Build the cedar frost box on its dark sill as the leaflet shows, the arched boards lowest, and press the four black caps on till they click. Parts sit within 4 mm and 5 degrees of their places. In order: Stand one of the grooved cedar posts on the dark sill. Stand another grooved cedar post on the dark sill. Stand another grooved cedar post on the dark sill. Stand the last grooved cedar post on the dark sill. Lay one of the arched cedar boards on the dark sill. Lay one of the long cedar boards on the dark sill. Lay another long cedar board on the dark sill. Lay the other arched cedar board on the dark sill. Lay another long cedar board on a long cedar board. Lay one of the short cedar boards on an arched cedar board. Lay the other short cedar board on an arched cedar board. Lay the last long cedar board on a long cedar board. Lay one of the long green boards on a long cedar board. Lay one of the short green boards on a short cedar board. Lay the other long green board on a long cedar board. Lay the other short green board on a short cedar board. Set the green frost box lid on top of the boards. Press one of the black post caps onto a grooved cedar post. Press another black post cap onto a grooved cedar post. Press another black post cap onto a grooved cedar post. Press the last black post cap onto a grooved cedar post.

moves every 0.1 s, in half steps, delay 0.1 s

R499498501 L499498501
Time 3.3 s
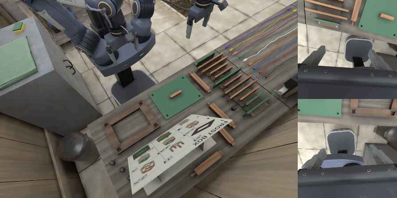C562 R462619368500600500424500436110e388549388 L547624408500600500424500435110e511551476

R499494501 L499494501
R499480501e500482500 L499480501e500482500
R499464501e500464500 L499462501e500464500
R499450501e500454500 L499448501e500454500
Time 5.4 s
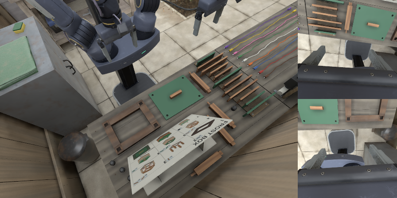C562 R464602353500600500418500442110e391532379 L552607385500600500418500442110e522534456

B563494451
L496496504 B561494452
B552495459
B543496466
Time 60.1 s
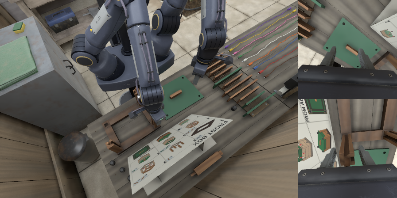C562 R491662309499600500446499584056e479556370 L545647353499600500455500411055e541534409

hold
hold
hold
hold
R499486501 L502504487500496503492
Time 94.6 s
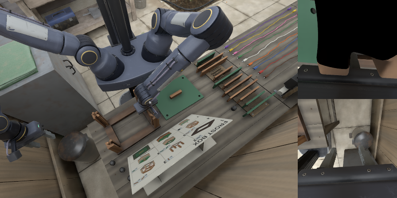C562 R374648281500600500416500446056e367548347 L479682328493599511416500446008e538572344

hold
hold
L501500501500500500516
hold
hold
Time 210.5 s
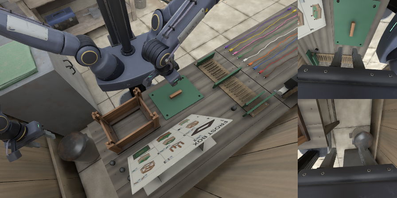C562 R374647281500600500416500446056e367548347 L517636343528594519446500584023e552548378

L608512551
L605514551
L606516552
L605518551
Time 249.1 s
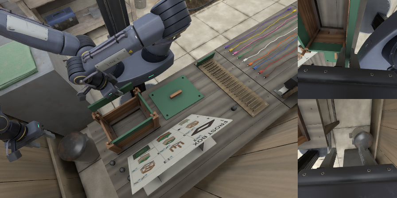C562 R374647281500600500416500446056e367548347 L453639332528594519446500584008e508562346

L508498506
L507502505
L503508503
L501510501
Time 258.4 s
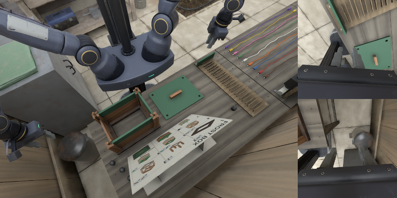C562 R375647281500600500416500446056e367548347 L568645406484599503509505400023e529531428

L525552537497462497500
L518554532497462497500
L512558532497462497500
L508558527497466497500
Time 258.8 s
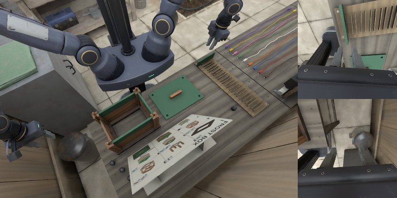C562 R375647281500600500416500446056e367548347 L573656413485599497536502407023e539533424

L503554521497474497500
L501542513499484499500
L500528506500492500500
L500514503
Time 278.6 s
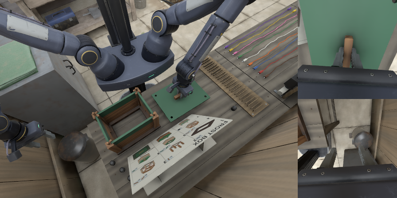C562 R375647281500600500416500446056e367548347 L528680348500600500448500586017e566560379

L511396485e481448574
L504390480
L490392477500498500500
L476396470
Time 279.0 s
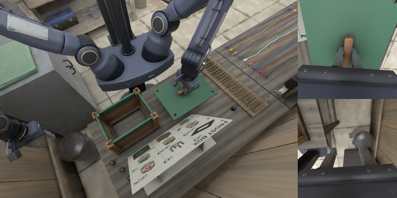C562 R374647281500600500416500446056e367548347 L531659344500600500448500586017e562549394

L459400464
L445410460
L431426460
L419436457
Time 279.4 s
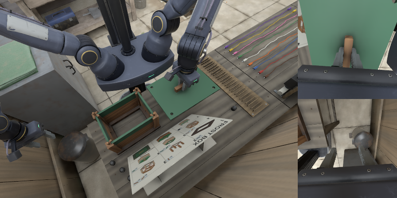C562 R374647281500600500416500446056e367548347 L523639337500600500448500585017e556543397

L409448456
L402458454499498501500e479514422
L400472455
L396480456
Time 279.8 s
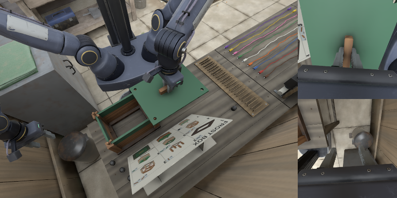C562 R374647281500600500416500446056e367548347 L504628327501600500447500585017e551544385

L395490458
L394496460
L393506462
L397516463501498501500
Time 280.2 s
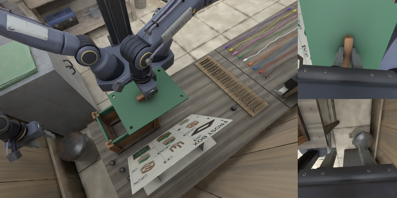C562 R374648281500600500416500446056e367548347 L482626318500600500447500585017e540548368

L405528467e431536430
L415538471e438538440
L436544482e450534453
L458544489
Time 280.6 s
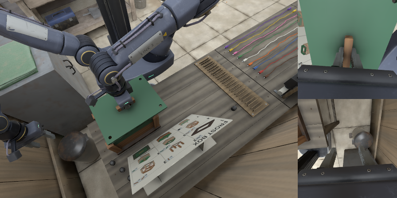C562 R374648281500600500416500446056e367548347 L462631311500600501446499584017e525554353

L480534496
L497520500
L503508503
hold
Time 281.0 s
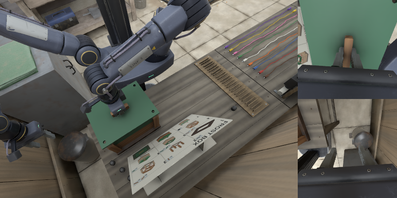C562 R374647281500600500416500446056e367548347 L456639309500600500446500584017e520558349

hold
L500496503
hold
L503502503
L503506503499498501500
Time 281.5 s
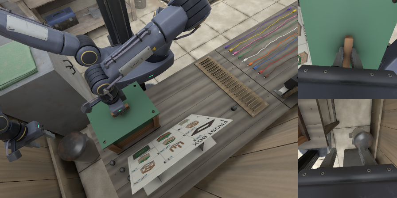C562 R374648281500600500416500446056e367548347 L456639310500600500446499584017e520559349

L503508503
L503508503
L503508503
L500508503
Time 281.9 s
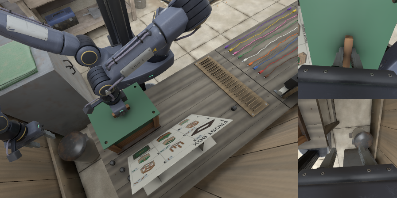C562 R374647281500600500416500446056e367548347 L456642310499600500445500584017e520559349

L500508503
L500508503
L501504501
hold
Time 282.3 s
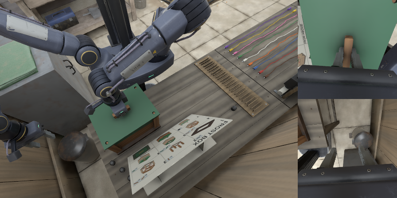C562 R374647281500600500416500446056e367548347 L456644310499600500445500584017e520560348

hold
hold
L501502504
L501506504
L503512503
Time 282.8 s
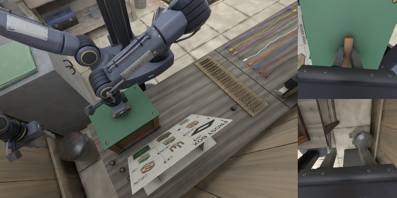C562 R374647281500600500416500446056e367548347 L456645310499600500445500584017e520560348

L501516501
L500516503
L500510503
hold
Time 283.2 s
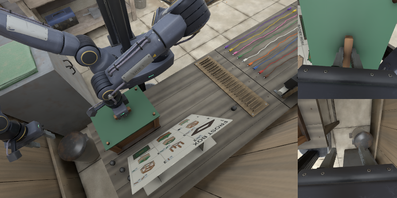C562 R374648281500600500416500446056e367548347 L456648310499600500445500584017e520561347

hold
L500498503500500500500
hold
L501500504500500500527
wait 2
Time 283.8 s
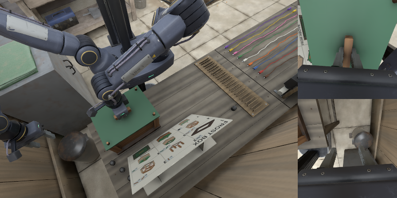C562 R374647281500600500416500446056e367548347 L456649310500600500445500584017e519561347

hold
L501498501
hold
hold
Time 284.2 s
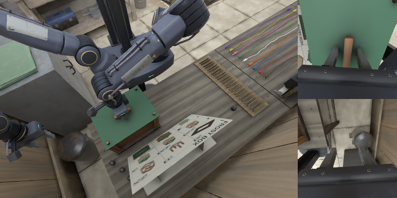C562 R374648281500600500416500446056e367548347 L456649310500600500445500584044e520561347

hold
R514502498499496499488 L501484504
R532508490497488497500 L504468504
R558514480496480496500 L515450511500498500500
R578520470497472494500 L532442520500494500500e531472531
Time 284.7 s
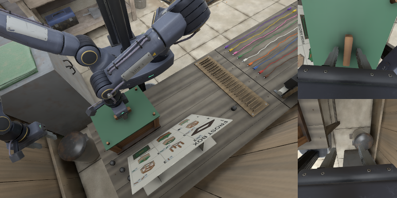C562 R377648279501600500418501443049e367549346 L456646310500600500445500584044e520560348

R593520460496468493500 L556452536500490500500e550468544
R599518454496466493500 L577470544500490500500e562466554
R600514450496466493500 L591484550500492500500e569466562
R600512447496466493500 L595492555500492500500e569470567
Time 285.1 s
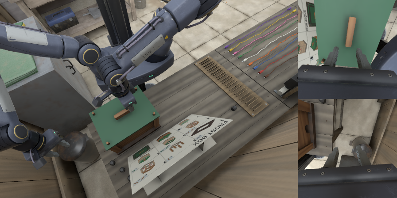C562 R395653271506600498432503426044e365556335 L467636316500600500441500580044e530553357

R599512449495466491500 L598496555500494500500
R602514449495464491500e522558429 L602496556501494499500
R600516453493464493500e526558431 L601496555501496499500
R597520456493464493500 L599496553500496500500
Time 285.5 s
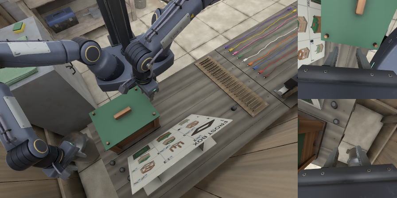C562 R415656259512599498453504412044e368567321 L487635326500600500437500578044e544547372

R594526467495462491500 L601496552500496500500
R590534478495462491500 L601496552500496500500
R581544492495464491500 L599494551501496499500
R573554504495464491500 L602492551501496499500
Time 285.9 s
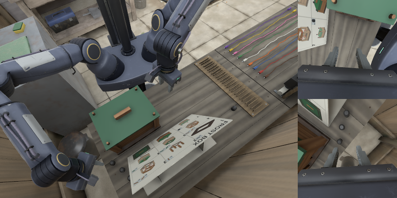C562 R435662251518598499478503402044e376578308 L508635336499600499435500576044e551541392

R557558516496468493500 L602492551501496499500
R543558521496474496500 L602492551500496500500
R523544517497486497500e503532489 L594492547
R509530510497494497500e499526493 L585492544500498500500
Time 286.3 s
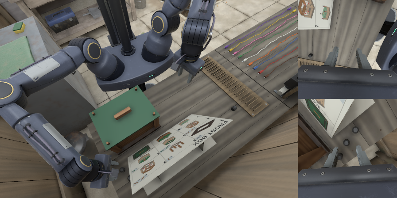C562 R447674253523597501501501400044e380587301 L529633346500600500433500574044e548537412

R501514504499498499500 L565494533
L543494521
L521498511
L508498506
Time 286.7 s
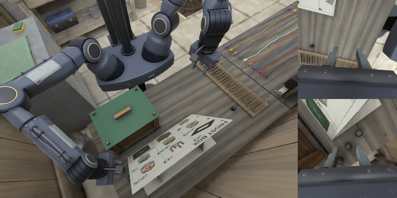C562 R449678254524597501505500400044e380591301 L543632352499600500432500573044e542534420

hold
hold
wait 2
L499500501
hold
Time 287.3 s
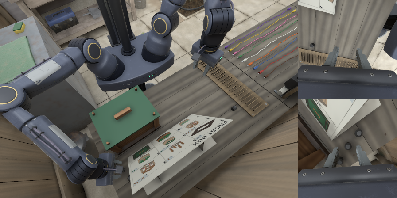C562 R449678254524597501505500400044e380591301 L545632353500600500432500573044e542534421

hold
hold
R500514500 L498498504500498500500
R500534500
R500554500 L499500501
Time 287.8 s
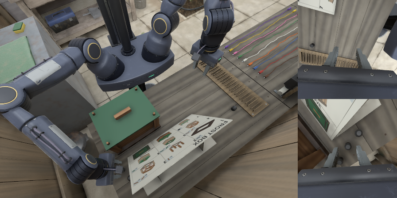C562 R449679254524597501504500400044e380591300 L544632353500600500432500573044e542534421

R500562500
R500552500
R499534501
R499512501
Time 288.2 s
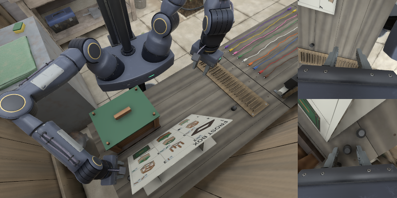C562 R449691253524597501505500400044e382598298 L544632352500600500431500573044e542534421

R500502503
hold
R500498503500500500460
R499498501500500500460
R499498501500500500460 L500498503
hold
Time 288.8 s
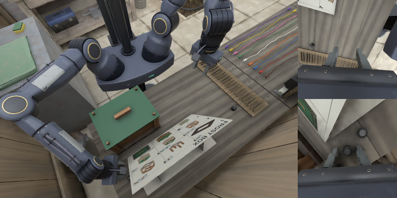C562 R449693253524597501505500400044e382599298 L544632353500600500431500573044e542534421

hold
R501498501500500500468
hold
hold
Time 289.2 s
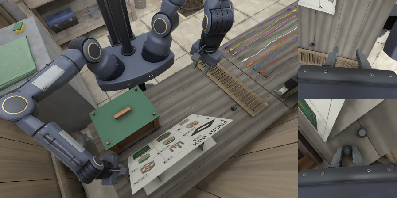C562 R449693253524597501505500400023e382599298 L544632353500600500431500573044e542534421

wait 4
R499486501
R499468499e491492505
R496442493e491478508
R494424487
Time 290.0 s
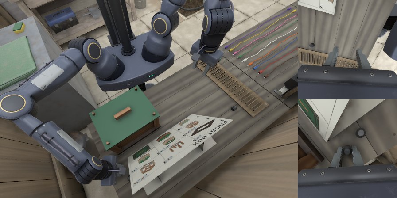C562 R449689253524597501505500400023e381598298 L544632353500600500431500573044e542534421

R490408482
R487400485
R487398498
R488396511e486448526
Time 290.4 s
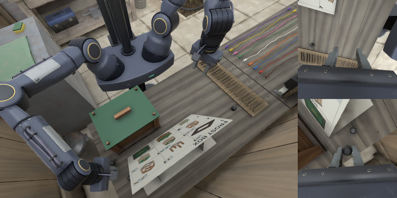C562 R446670250524597501504500400023e380589301 L544632353500600500431500573044e542534421

R489402529
R489404545
R490412558
R494418568
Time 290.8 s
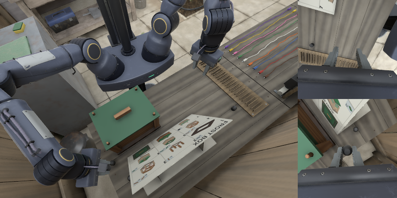C562 R444649256524597501505500400023e377576308 L544632353500600500431500573044e542534421

R493434576e476446554
R494448580
R496472573
R497494559
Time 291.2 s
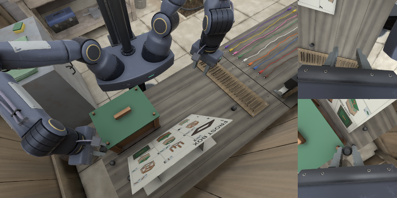C562 R443637271524597501504499400023e372564320 L544632353499600500431500573044e542534421

R498508537
R499512517
R500508506
hold
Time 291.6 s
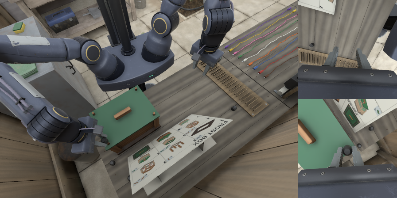C562 R443638278524597501505500400023e371560325 L544632353499600500431500573044e542534421

hold
R499506501
R499514501
R499522501
R499524501
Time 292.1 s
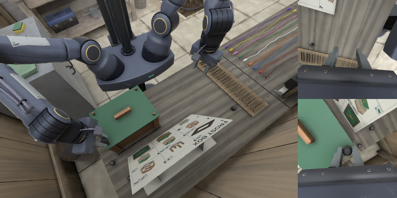C562 R443640278524597501505500400023e371560324 L544632353500600500431500573044e542534421

R499522501
R500518500
R500512500
R500508503
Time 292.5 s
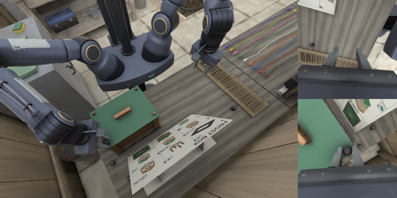C562 R443645277524597501505500400023e370562323 L544632353500600500431500573044e542534421

hold
hold
hold
hold
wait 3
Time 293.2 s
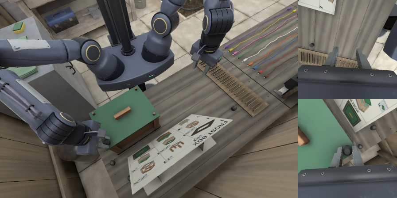C562 R443646278524597501505500400023e370563322 L544632353500600500431500573044e542534421

R500500503
R500504503
R500510503
R500512503
R500510503
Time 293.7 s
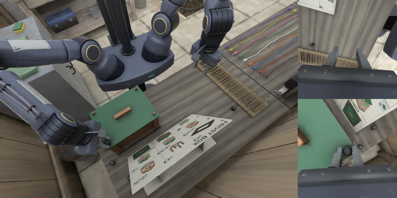C562 R443647278524597501505500400023e370563322 L544632353500600500431500573044e542534421

R500514503
R499518501
R497524503
R499500501
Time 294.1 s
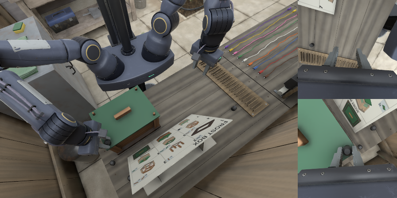C562 R443647277525597501505499400023e370563322 L544632353499600500431500573044e542534420

hold
hold
hold
R498498504
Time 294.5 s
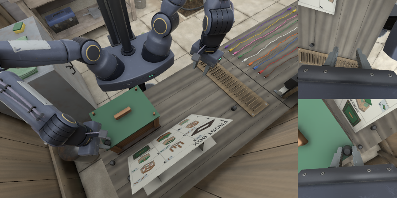C562 R443647277524597501505500400023e371563322 L544632353500600500431500573044e542534421

hold
R498498504500500500521
hold
hold
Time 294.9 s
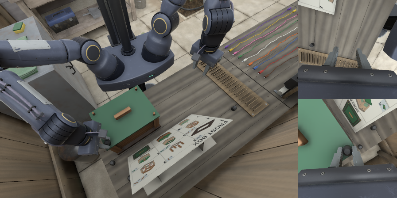C562 R443647277524597501504500400024e370563322 L544632353500600500431500573044e542534421

hold
hold
hold
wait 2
R498482504500502500500 L509510498
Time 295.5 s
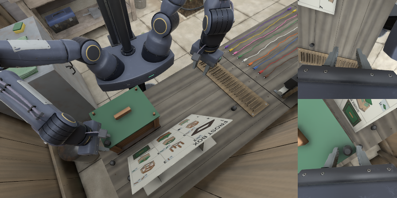C562 R443647278524597501505500400044e370563322 L544632353500600500431500573044e542534421

R494466508500504500500 L517522492
R479448519501510501500 L535538485
R463438533501518504500 L551552479
R444444548503528506500 L565560474
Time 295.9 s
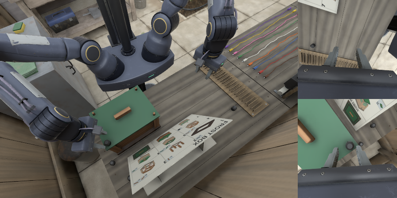C562 R440640280524597500499500400044e370559327 L549638350499600500431499573044e547536417

R430456560504534504500e503428611 L572562473
R424474563505534506500e521430613 L571556474
R427488560505532506500e562422614 L568550477
R430498560505532506500e620414610 L568546477
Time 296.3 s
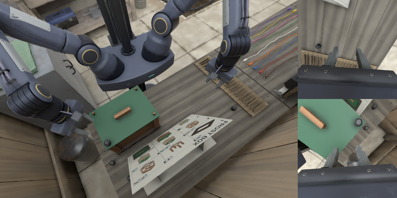C562 R426632292519598498476502403044e372544349 L563650344499600500431499573044e560545408

R429506559504530507500e655422589 L566542478
R428510557504530507500 L566540478
R422512560503532506500 L572542475
R411522569504536504500 L582546475
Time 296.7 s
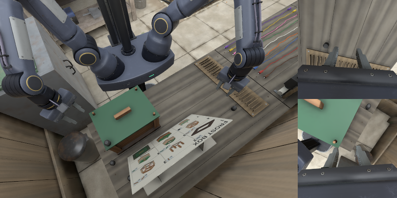C562 R412633304514599496455503411044e400529367 L578660339499600500431499573044e569553402

R408528572505536506500 L585550475
R408530572505536506500e537498505 L581552476
R408532572505536509500e526500493 L568552479
R408532574505536509500e512500486 L552550486
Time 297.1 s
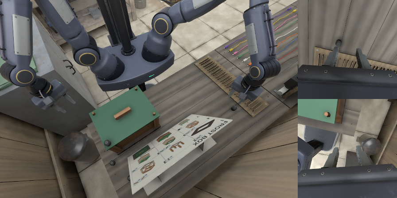C562 R394639318510599496434504425044e412527372 L595670333499600500431499573044e577566396

R408532574505536509500e498502480 L530540492
R410528573505536506500e488502478 L513526496
R413522573505536506500e481504476 L501512499
R420516569505534506500
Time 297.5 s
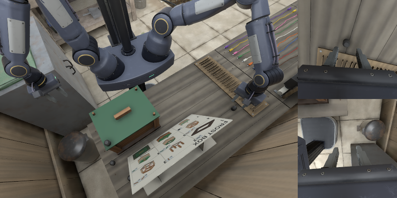C562 R376645333504600497416502445044e413527368 L601678331499600500431499573044e581574392

R436510558505526506500
R455506540504518504500 L499498501
R478502520
R491502508
